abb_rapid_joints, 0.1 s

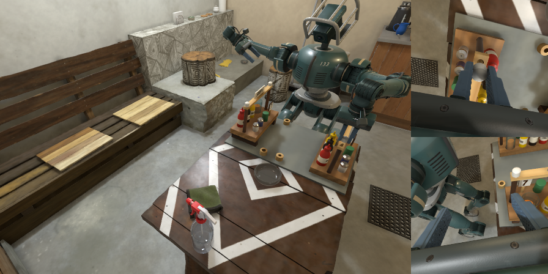R joints 131 76 -105 101 -20 96 -66, 325 -257 340, -25 79 -57, 95 30 0, 92. L joints 112 40 -101 53 -78 104 -157, 570 369 234, -1 0 -100, 18 -98 0, 21. Torso joints 240. Base. Camera 1406 485 784, -52 -58 -63, -73 68 -3
T_ROB_R: MoveAbsJ [131.0,76.2,-104.7,100.9,-20.2,96.0,-66.2], vmax, fine, tool0;
T_ROB_R: g_MoveTo 92.3;
T_ROB_L: MoveAbsJ [112.2,40.0,-100.8,52.6,-78.4,103.6,-157.3], vmax, fine, tool0;
T_ROB_L: g_MoveTo 20.6;
Set_torso [239.6];
Set_base [0.0,0.0,0.0];

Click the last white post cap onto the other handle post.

T_ROB_L: MoveAbsJ [111.5,40.6,-100.8,54.1,-78.5,102.8,-156.6], vmax, fine, tool0;
T_ROB_L: g_MoveTo 0.1;
Set_base [0.0,-0.2,0.0];
